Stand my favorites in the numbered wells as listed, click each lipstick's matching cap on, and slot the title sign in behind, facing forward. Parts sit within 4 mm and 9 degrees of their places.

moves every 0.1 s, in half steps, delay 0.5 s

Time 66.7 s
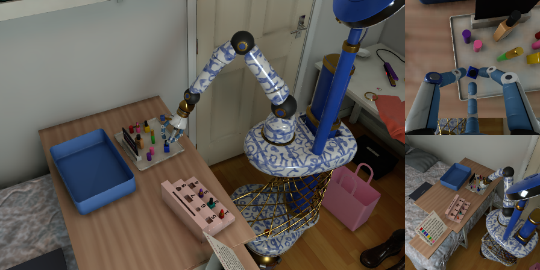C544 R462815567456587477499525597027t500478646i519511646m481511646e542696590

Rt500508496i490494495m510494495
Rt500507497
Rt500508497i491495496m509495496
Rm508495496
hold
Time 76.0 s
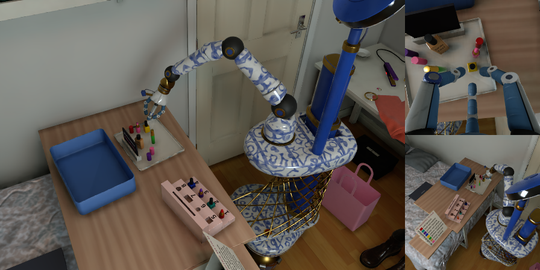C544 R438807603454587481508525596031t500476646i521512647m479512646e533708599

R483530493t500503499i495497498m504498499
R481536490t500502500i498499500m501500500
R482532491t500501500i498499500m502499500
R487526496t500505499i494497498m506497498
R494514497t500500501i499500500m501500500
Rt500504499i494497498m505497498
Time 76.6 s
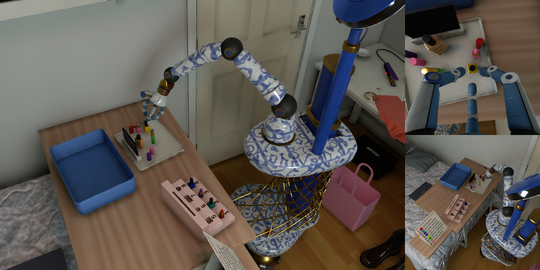C544 R437809603454587481508525596031t500476646i520512647m479512646e532710599

Rt500499501i502501502m498501502
Rt500502500i500500501m500500501
Rt500503500i498499501m502499501
Rt500504500i496498500m504498500
Rt500504500i496497500m504498500
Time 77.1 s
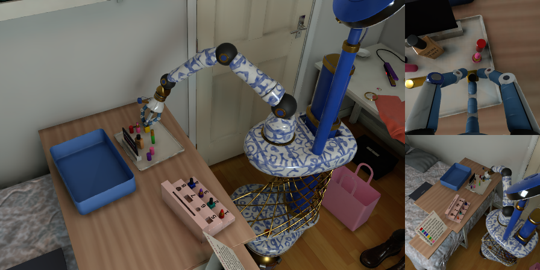C544 R433817601454587481508525596020t500481646i515509645m484509645e527716599

Rt500499500i499499499m501500499
Rt500504498i494496497m506497497
Rt500508496i489494493m511494494
Rt500511495i486492492m513492493
hold
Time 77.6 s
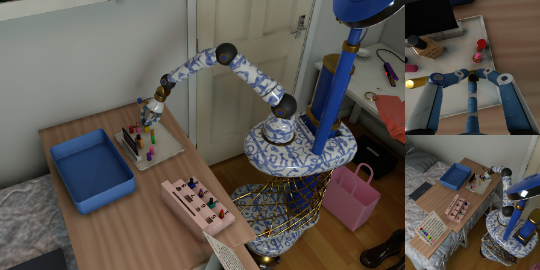C544 R433817601454587481508525596016t500484646i513508647m486508646e527715599

hold
Ri488493493
hold
hold
hold
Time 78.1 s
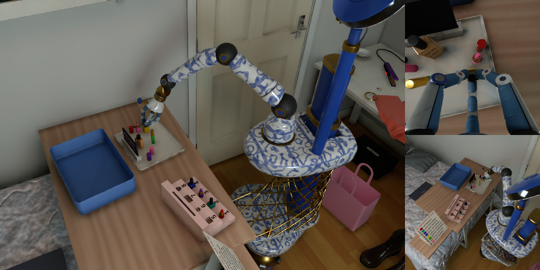C544 R433817601454587481508525596011t500486646i511507646m488507645e527715599

R500488500
R500470500
R500444500
R503422496
R510408484499500503500
R517408468499498503500
R529422447497498504500
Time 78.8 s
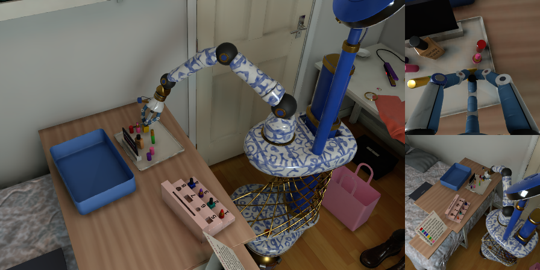C544 R433815601454587481508525596010t500486646i511507645m489506645e527715599

R539446428497498506500
R546470415496498509500i489492493m511494494
R551488411496496509500
R551500408495496507500
R551504406495496507500
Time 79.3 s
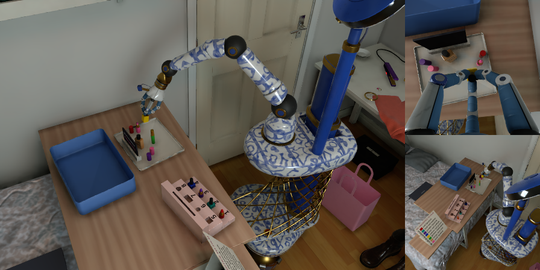C544 R436793596452586481507526596010t500486646i511507645m489506645e535704593

R551506406495498507500
R551506408495498507500
R550504409497496506500
R550504409497496506500
R551506406
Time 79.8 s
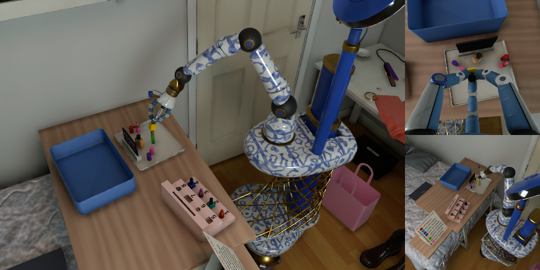C544 R449788573446581476502530595010t500486646i511506645m489507645e548691586

R551504408496496502500
R551504406498496501500
R550504409
R550504404501496497500
R550502404502496495500
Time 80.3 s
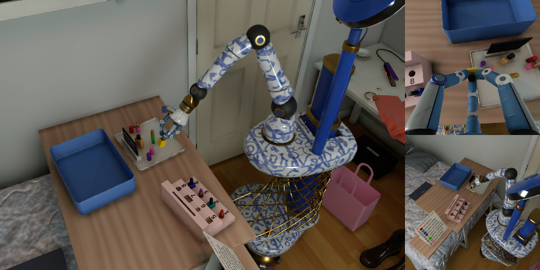C544 R462789548441576473498533594010t500486646i511506645m489507645e556687584

R551502406501496493500e526490415
R549502407503496492500t500510495i489492493m510493494e527494421
R544502412505498493500e515500443
R543502414504498491500
R548504414505498488500
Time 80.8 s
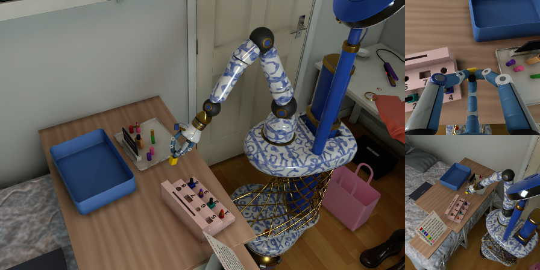C544 R476791522442576471496533594010t500486646i511506645m489507645e558684575

R551504411505498488500
R552504405504496487500
R550504404504496487500
R549504407504498487500
R549504407505498488500
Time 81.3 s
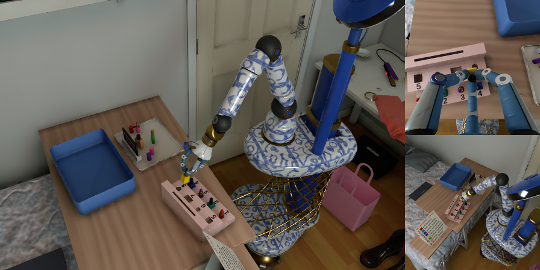C544 R489792499449581473496529595010t500486646i511506645m489506645e562683558

R545512413505496488500
R538522426504498491500
R525528453502498495500
R510528481
R503518496499500498500
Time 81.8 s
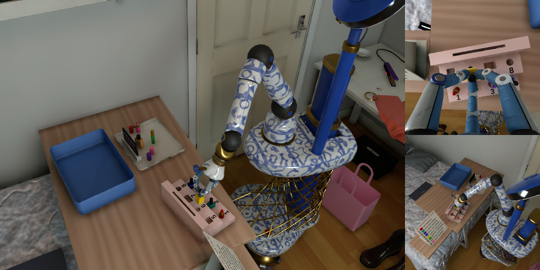C544 R503793474460588476497524597010t500486645i511506645m489506645e555688550

hold
R498500501
hold
Ri490491493
hold
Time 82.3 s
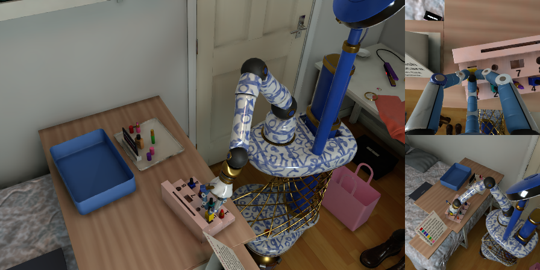C544 R511800460465591479497522598010t500486645i511506645m489506645e548696539

hold
R497502499502500499500
R495508496504500495500
R496512497
R497512499
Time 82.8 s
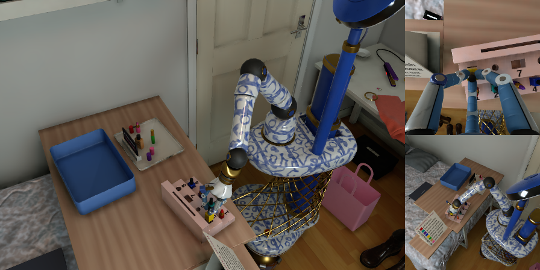C544 R511800460466591479497522598010t500486646i511506645m489506645e548696539

R500512500
R500514500
R500510500
hold
hold
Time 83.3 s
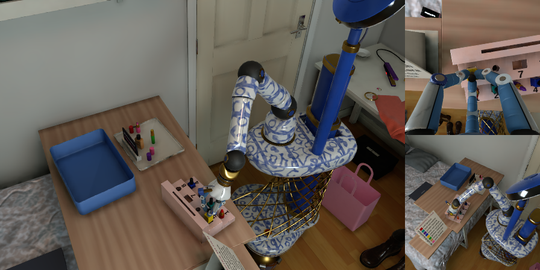C544 R510802460468593481497520598010t500486646i511506645m489506645e546698538

R500508500
R500514500
R500516500
R500514500
R500508500
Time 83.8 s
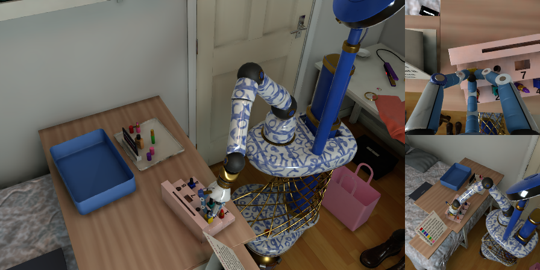C544 R510804460468593480497520598010t500486646i511506645m489506645e545699537

hold
R501500502
hold
Rt500508496i492494496m507495496
Rt500503499i497498499m502498499
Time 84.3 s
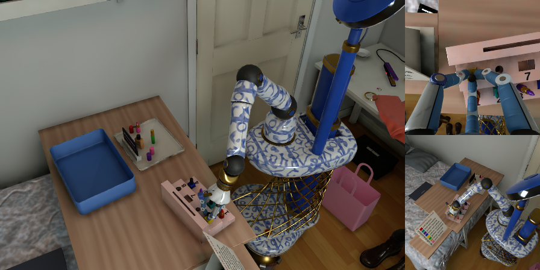C544 R510808460468593480497520598010t500486646i511506645m489506645e545700535

Rt500499500i501500500m499500500
Rt500499500i501501500m499501500
Rt500498500i501501500m498501500
Ri501501500
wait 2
Rt500499500i502501500m498501500
Ri503502500
Rt500498501m498502501
Rm498501501
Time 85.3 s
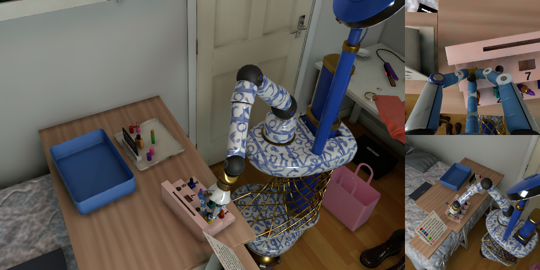C544 R510808460467593480497520598015t500483646i513507646m487507646e545701535

Ri501501501
R500498500
R500488500m499501500
R497474504t500498500i502501500m498502500
R491454518499502503500t500494500i505503500m495503500
R483442536497502506500
R471458562495502512500
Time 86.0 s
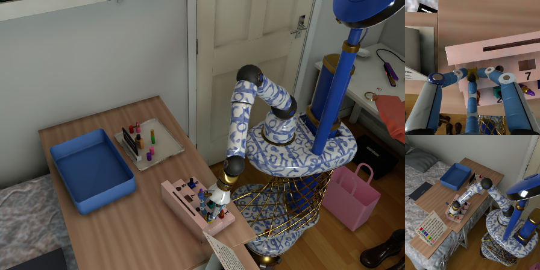C544 R510808460468593480497520598022t500481647i517510646m484509646e545701535

R460482584494504514500
R454496594494506514500
R454498594494506514500
R455500595493506517500
R455500595493506517500
